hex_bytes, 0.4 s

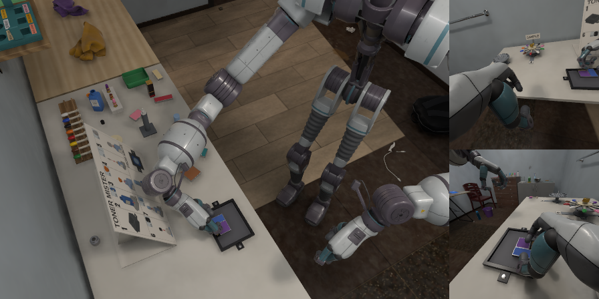R -20 1140 528, 55 82 17, 45 -12 -89, 16, tips 24 32 133, 26 84 135, 9 54 93. L 311 1041 395, -28 94 18, 59 2 81, 26, tips 24 -26 133, 25 -90 135, 9 -54 93. Base. Camera 1166, 1 81 59, 100 -1 0

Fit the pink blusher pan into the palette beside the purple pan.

8DD7B06B97D17F2845C5A7FF79E7FA7F6875802800800800800800800800800800C72800800800800800800800800800800800800
